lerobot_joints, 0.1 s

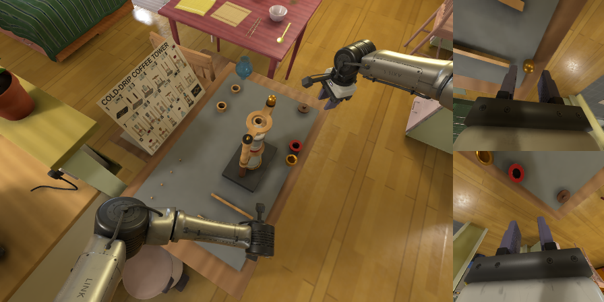R joints 91 50 -118 67 -78 65 104, 599 -460 256, 0 0 -100, 100 1 0, 33. L joints 56 -4 -116 94 53 -73 76, 250 -112 60, 0 0 -100, -58 -81 0, 40. Torso joints 749. Base. Head -15 63. Camera 221 -16 838, 43 -11 -89, -25 -97 0
{"right_j1.pos": 91.4, "right_j2.pos": 50.0, "right_j3.pos": -118.5, "right_j4.pos": 67.3, "right_j5.pos": -78.0, "right_j6.pos": 65.1, "right_j7.pos": 103.8, "right_grip.pos": 35, "left_j1.pos": 55.9, "left_j2.pos": -3.9, "left_j3.pos": -116.3, "left_j4.pos": 93.8, "left_j5.pos": 52.7, "left_j6.pos": -72.8, "left_j7.pos": 76.1, "left_grip.pos": 42, "t1.pos": 749.2, "forward.pos": 0.0, "left.pos": 0.0, "turn_left.pos": 0.0, "pan.pos": -14.6, "tilt.pos": 63.3}

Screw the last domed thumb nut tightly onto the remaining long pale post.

{"right_j1.pos": 91.4, "right_j2.pos": 50.0, "right_j3.pos": -118.5, "right_j4.pos": 67.3, "right_j5.pos": -78.1, "right_j6.pos": 65.1, "right_j7.pos": 103.8, "right_grip.pos": 35, "left_j1.pos": 55.2, "left_j2.pos": -4.0, "left_j3.pos": -116.6, "left_j4.pos": 92.6, "left_j5.pos": 52.2, "left_j6.pos": -72.2, "left_j7.pos": 75.6, "left_grip.pos": 42, "t1.pos": 749.2, "forward.pos": 0.0, "left.pos": 0.0, "turn_left.pos": 0.0, "pan.pos": -14.4, "tilt.pos": 63.3}
